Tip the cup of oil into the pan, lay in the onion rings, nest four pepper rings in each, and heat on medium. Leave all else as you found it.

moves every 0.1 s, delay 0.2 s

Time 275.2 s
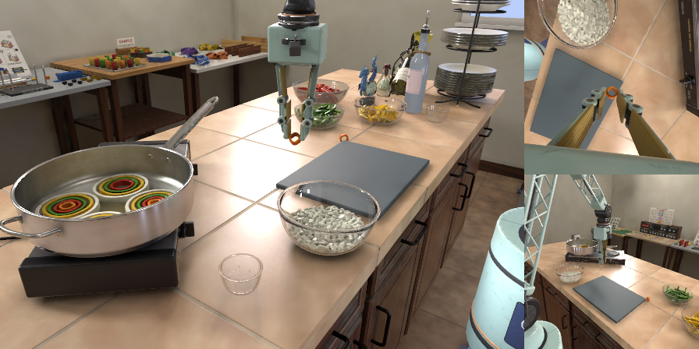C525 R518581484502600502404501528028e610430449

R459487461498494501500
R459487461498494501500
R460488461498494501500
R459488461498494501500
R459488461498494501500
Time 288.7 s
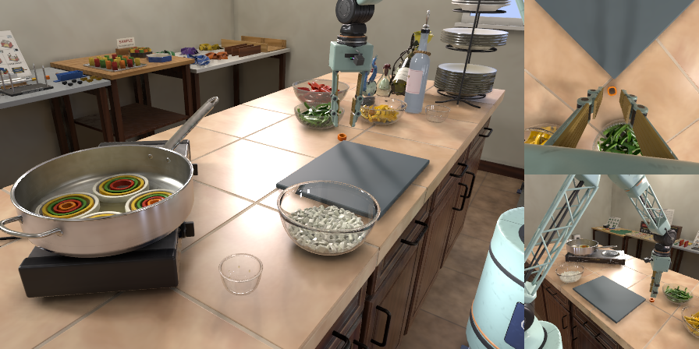C525 R568603575500600500400500498043e618443499

R501512497513500507500
R500516500513500507500
R499516502512500506500
R497515503
R498512502
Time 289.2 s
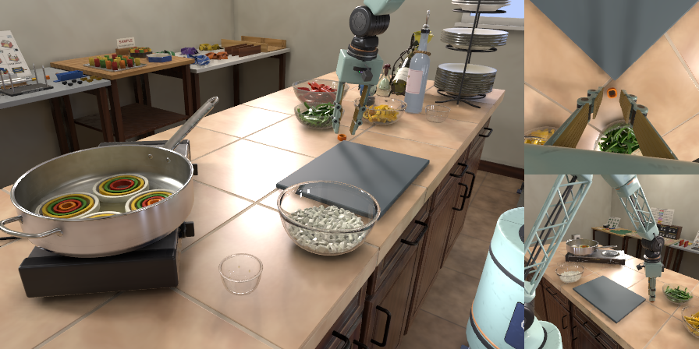C525 R568610574490598519401490497043e620439493

R499507502
hold
hold
hold
hold
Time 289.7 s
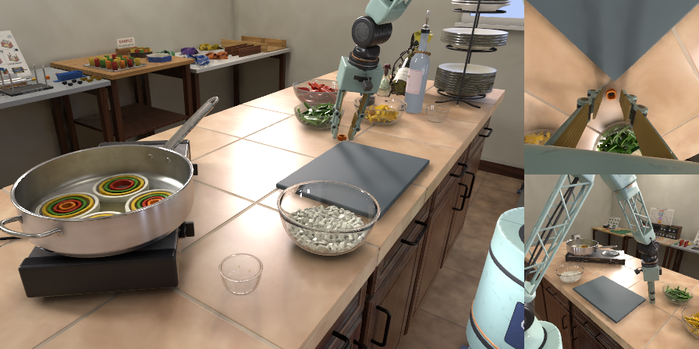C525 R568614574489597522401489497043e619440495

R500500500500500501480
hold
hold
hold
hold
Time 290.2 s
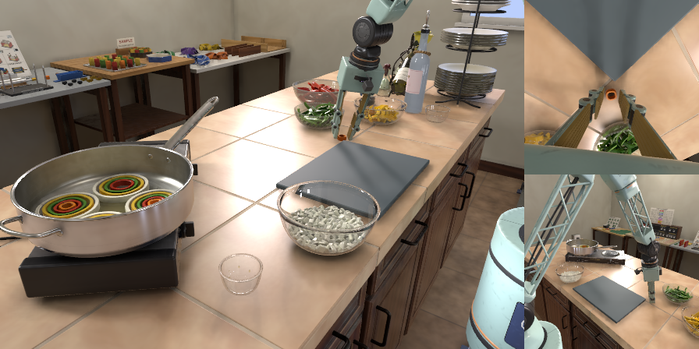C525 R568614574488597522401488497029e620440495

hold
hold
hold
R498492497
R496482494
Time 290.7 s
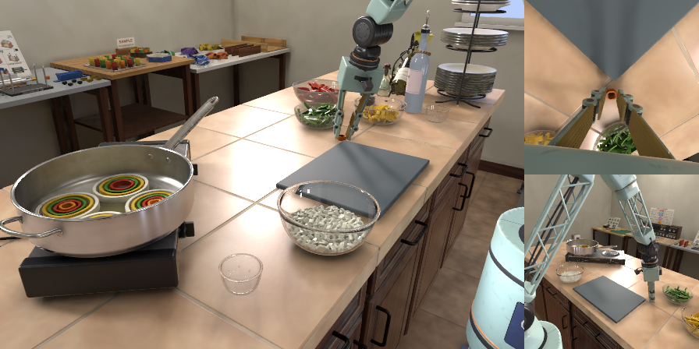C525 R568614574488597522401488497028e619440495

R489470485
R480464478500500499500
R473462472
R469462469498500499500
R467464468497499499500
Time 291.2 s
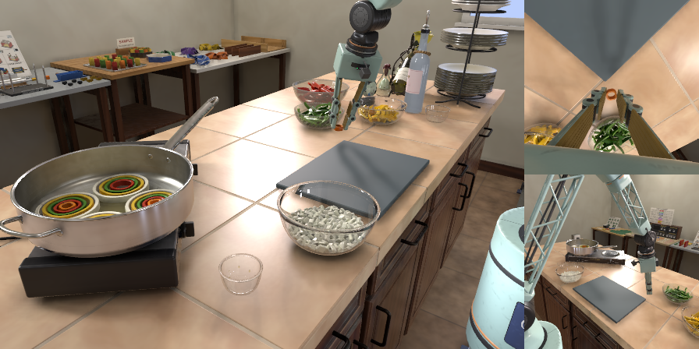C525 R560599566489597523401489497028e622433481

R466466467
R464468467497499500500
R464469466496499500500
R463471464496499499500
R462474463496499499500
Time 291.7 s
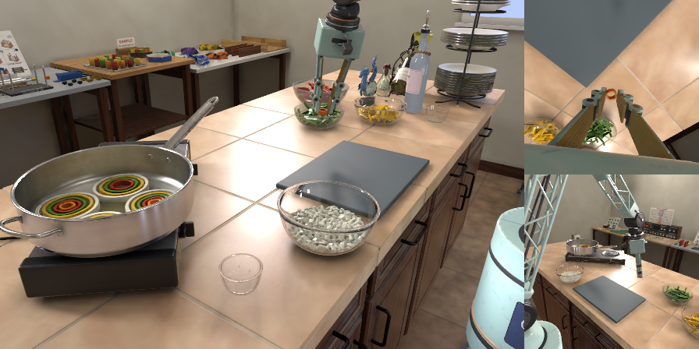C525 R543581549491597520400491496028e622429467

R461477463496499500500
R460478463496499500500
R459481462496499500500
R458484461496499500500
R458487461496499500500
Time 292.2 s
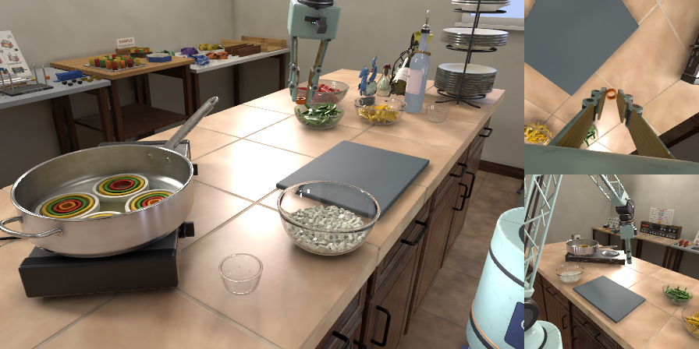C525 R523569530493598516400494496028e617429459

R457489460496499500500
R457492459496499500500
R457494459497499500500
R457496459497499500500
R456497459496499500500
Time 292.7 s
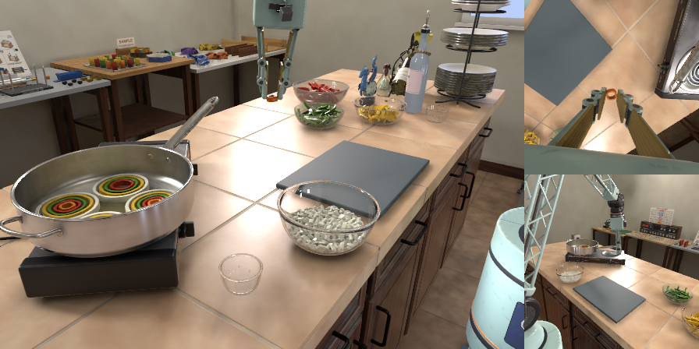C525 R504563511495599513400495495028e608431456

R456497460496499500500
R456498460496499500500
R457498459
R457498459497499501500
R457497458497499501500
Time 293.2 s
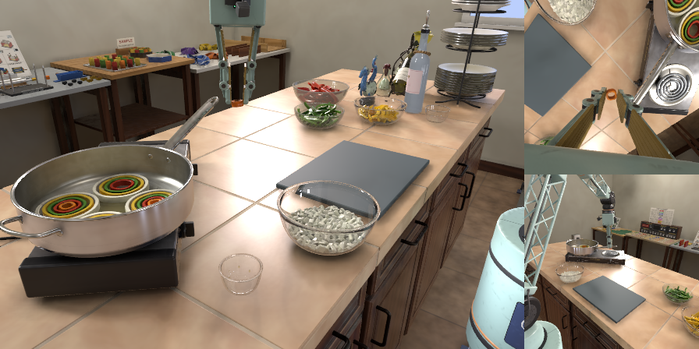C525 R482561490497600509400498494028e593437451

R456498459496499500500
R457499459496499500500
R456500460496499500500
R457502459
R456505460497499500500
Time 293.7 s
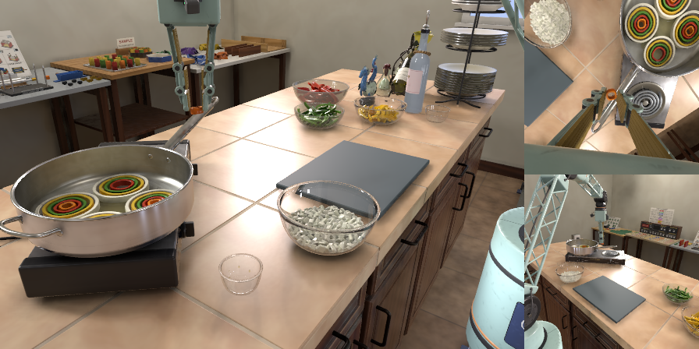C525 R459559467499600505400499493028e573448444

R457510459497499500500
R457515461497499501500
R461525463497499501500
R465533467
R471543474
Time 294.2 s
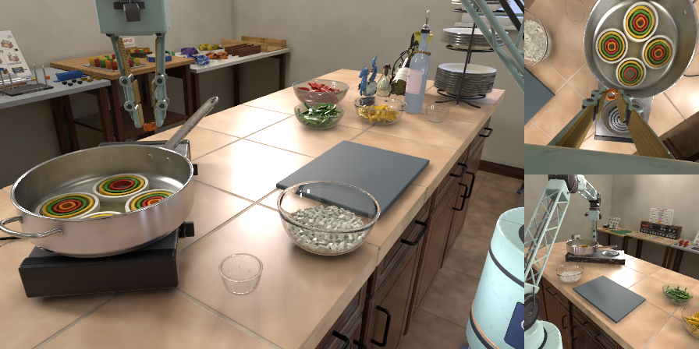C525 R439563449501600502400501492028e557459438

R477544480
R485538487
R492527493
R497514497
hold
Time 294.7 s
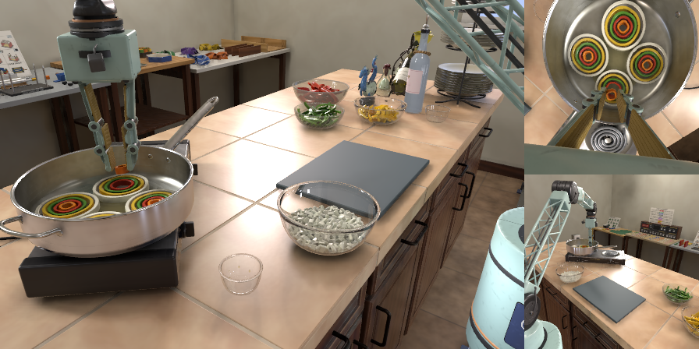C525 R428583437501600501400501491028e542474433

hold
hold
R499504500502500500500
R499507499506500500500
R499509498509500501500
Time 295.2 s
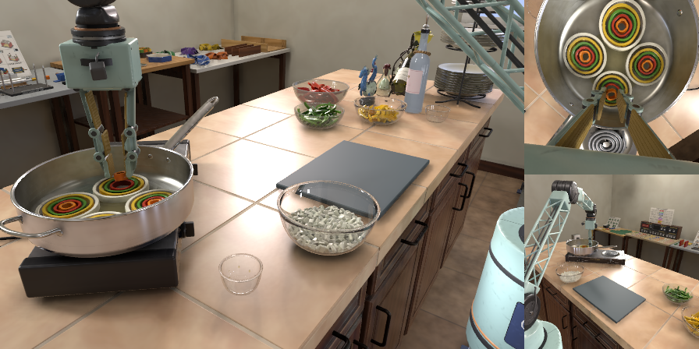C525 R427584437499600501400499491028e543473433

R500508498510500501500
R500507500507500501500
R500508500
R500505500501500500500
hold
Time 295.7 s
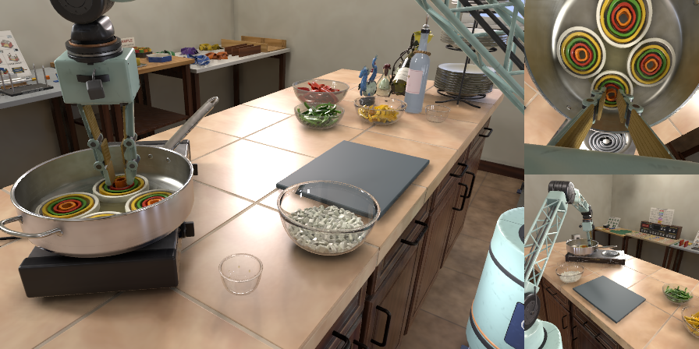C525 R427589437499599512400500491028e542474427

R500501500
hold
hold
R500501500500500500513
hold
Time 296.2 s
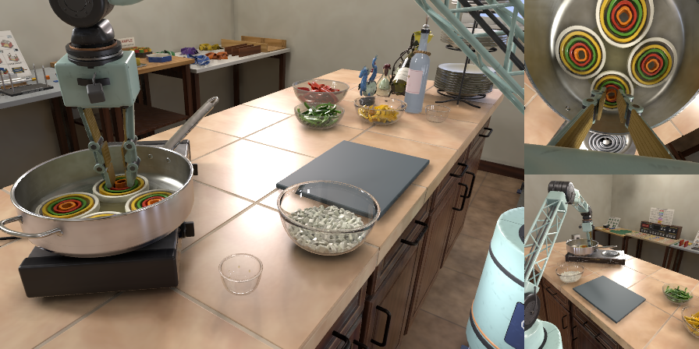C525 R427589437499599512400500491028e542474427

hold
hold
hold
hold
hold
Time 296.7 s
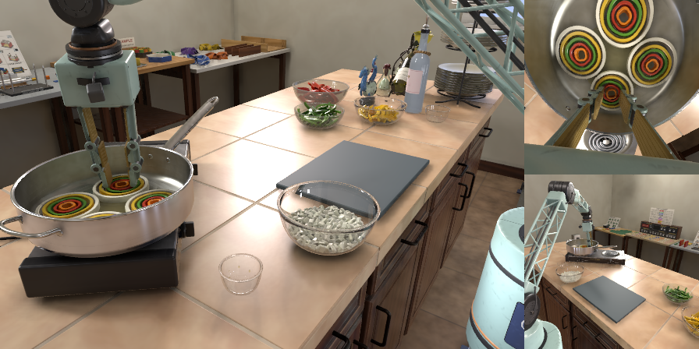C525 R427589437499599512400500491041e542474427

hold
hold
R500500500
R500495500e500493500
R500487500e500486500
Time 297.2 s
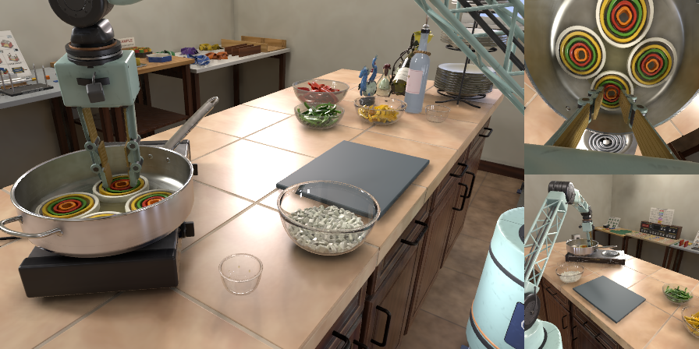C525 R427589437499599512400500491041e542474427

R500479500e501479500
R500474500e501477500
R500473500e501476500
R500474500e501477500
R500479500e500479500
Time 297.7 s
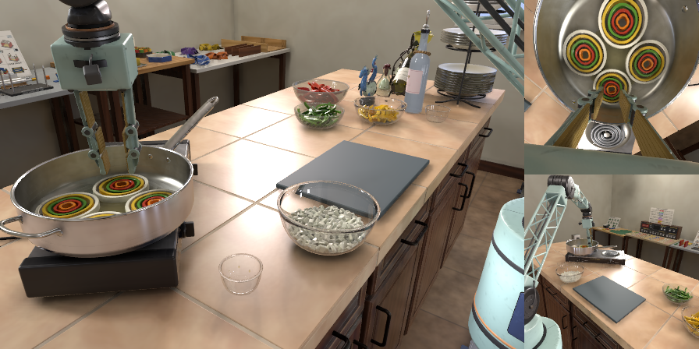C525 R427578437499599513400500491041e543464427

R500480501e499480500
R500479500e500479500
R500479500e500479500
R500480500e500479500
R500480500e500479500
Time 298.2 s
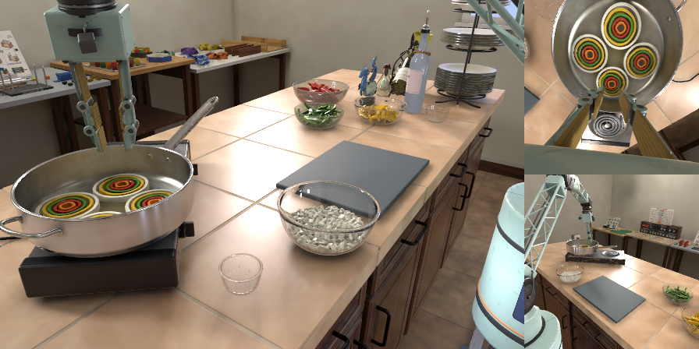C525 R427567437499599513400500491041e543453427

R500479500e500479500
R500480500e500479500
R500481500e499479500
R500484500e499479500
R500489500e499486500
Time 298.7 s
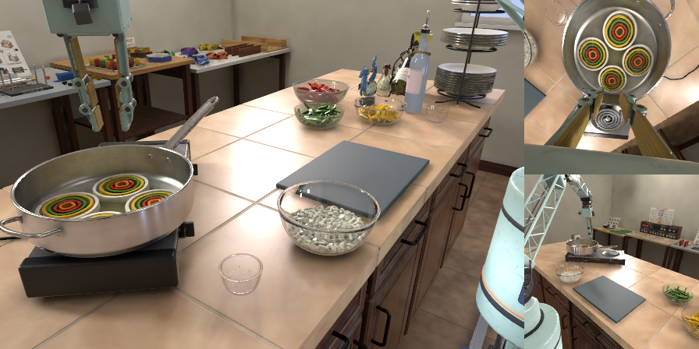C525 R427557437499599513400500491041e542443427

hold
hold
hold
hold
hold
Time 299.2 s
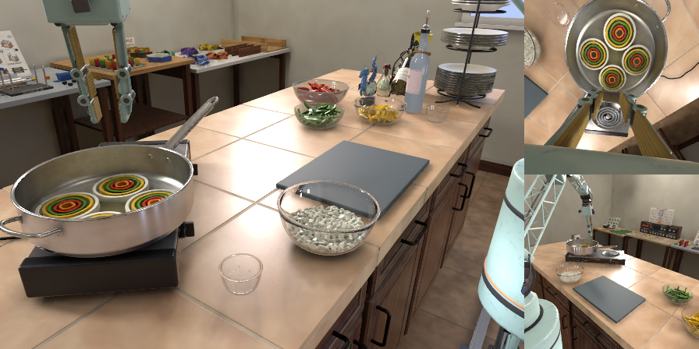C525 R427554437499599513400500491041e542439427

hold
R500500500
hold
hold
hold
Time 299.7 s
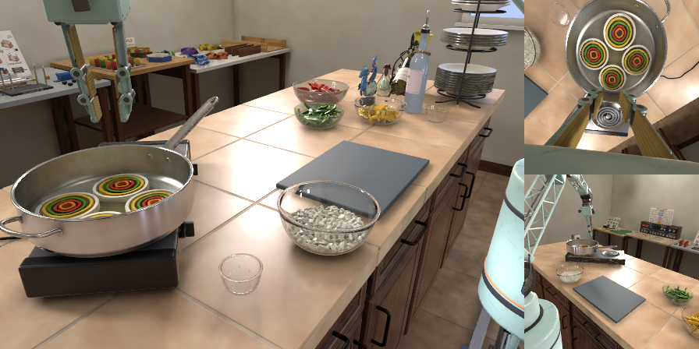C525 R427554437499599513400500491041e542439427

hold
R506504498500499499500
R514508496500497498500
R526508493500493499500
R534505492500488500500
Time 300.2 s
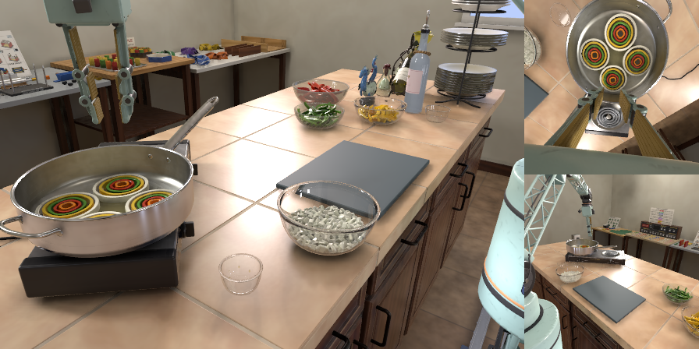C525 R429555436499599512400501490041e542439427

R535502492500484502500
R530501492500482504500
R527501493500482505500
R526499493501483505500
R524499493501483505500
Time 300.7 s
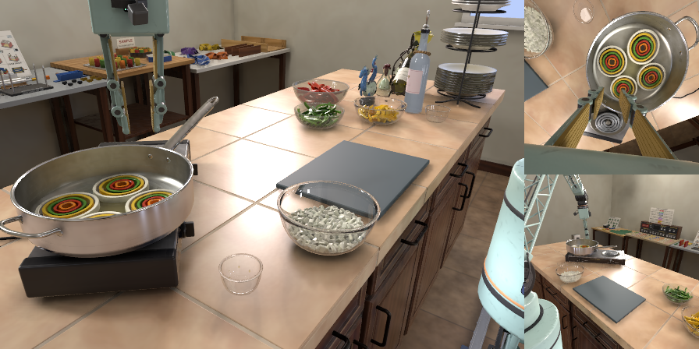C525 R445558432491599512407496463041e559423425

R523499493501483505500
R524499494501482505500
R524500494501482505500
R524502494502483506500
R524502494502483506500
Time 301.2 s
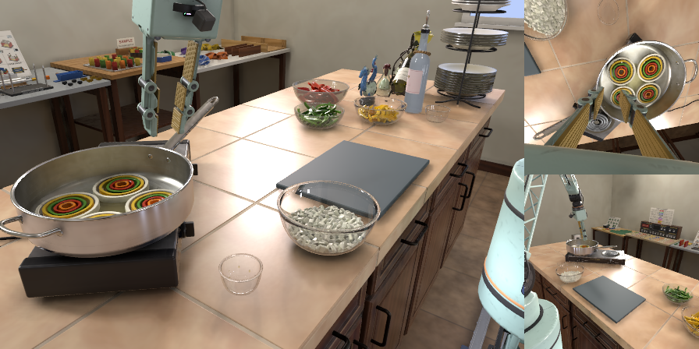C525 R456558429478597510422489438041e572413425

R524504494502483506500
R524505494503483505500
R524509494503483505500
R522510494503483505500
R521515496504483505500
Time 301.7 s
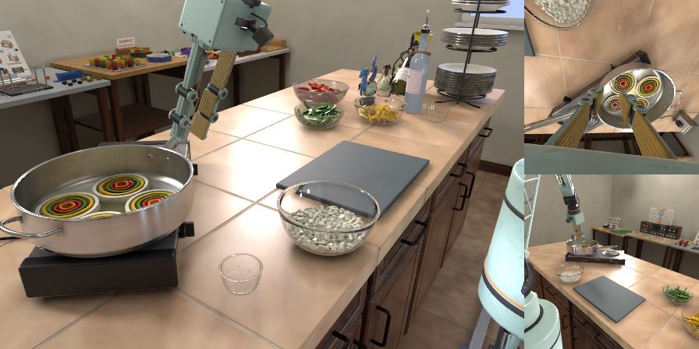C525 R470561425463593506450485415041e589403425

R518518496504483505500
R516522495504483505500
R511526497505484505500
R507529497505484506500
R504530497505484506500
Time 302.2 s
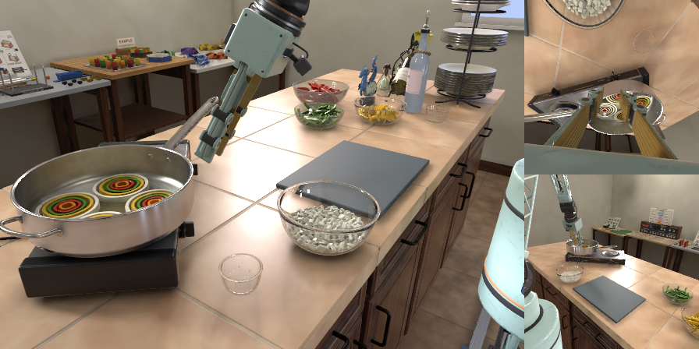C525 R478569424453588500477488404041e591401426

R502533498506484507500
R499536498506484506500
R496540499505487505500
R494542499504490502500
R493536498502494500500
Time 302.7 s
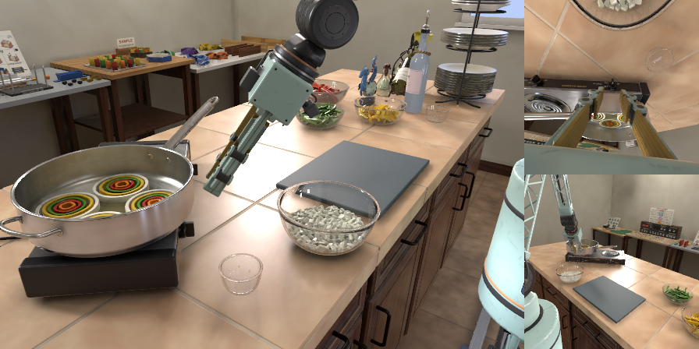C525 R478588423444582494508498400041e575411428

R493525499
R496511500
hold
hold
hold
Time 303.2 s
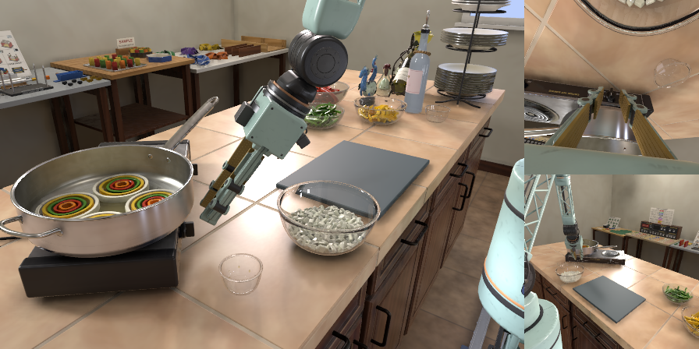C525 R476599423444583492513500401041e564419429

R495508499500500500481
R491516498
R487522497
R487521497500501500500
R489517498
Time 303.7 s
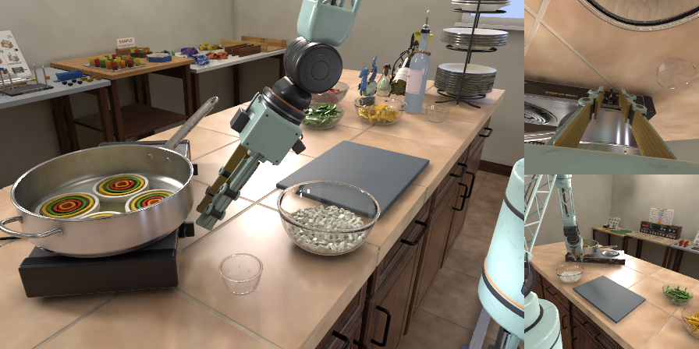C525 R473604422444583492513500401027e559423428

R491514499
R495507500
hold
hold
hold
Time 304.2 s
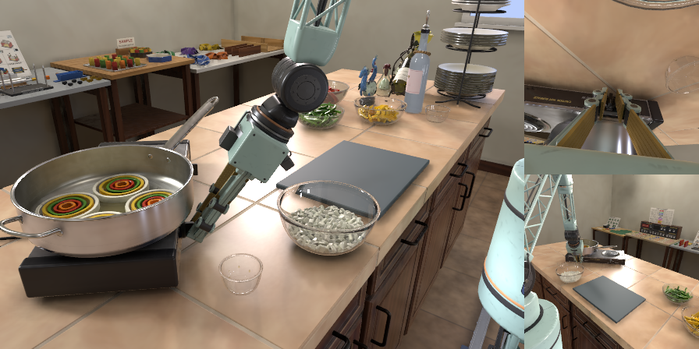C525 R469610421444583493512500401022e553428428

R500500500500500500478
hold
hold
hold
hold
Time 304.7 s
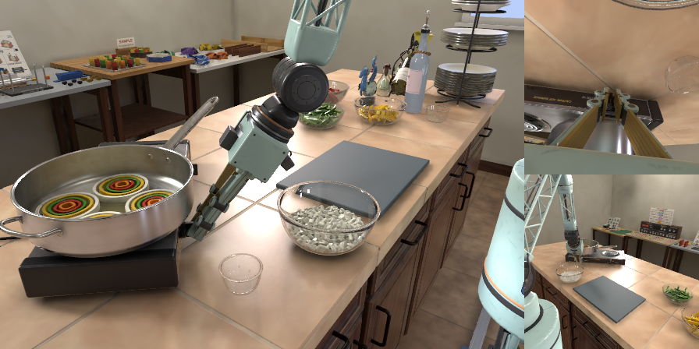C525 R469610421444583493512500401010e553428428

R501500500
hold
R501500500498500499500
R501500500496500499500
R501500501493500499500
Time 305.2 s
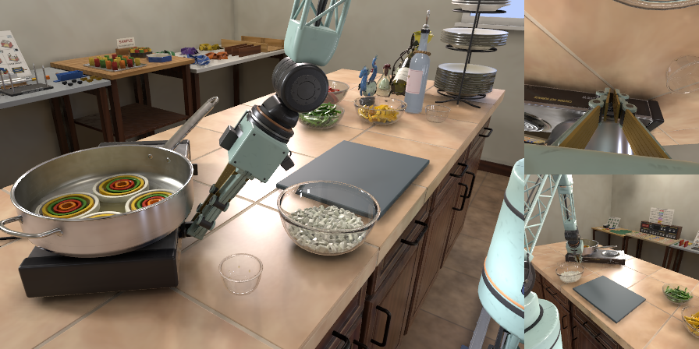C525 R469610422444583493512500401009e553428428

R501500501491501499500
R501500502489501499500
R500500501488501499500
R500500501488502499500
R500500501488502499500
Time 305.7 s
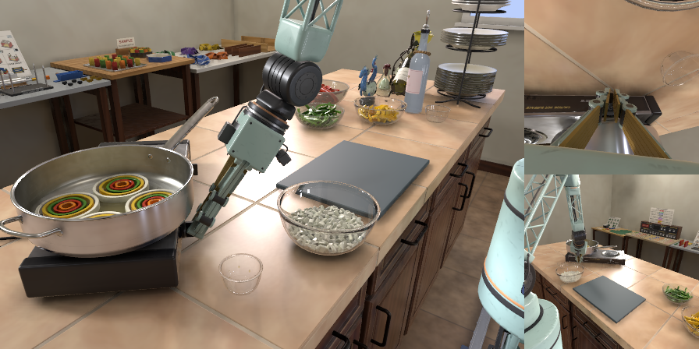C525 R469610422447581475513479403009e552430439

R500501501488502499500
R500501501487502500500
R500501500488502499500
R500500501487500497500
R500500501488501498500
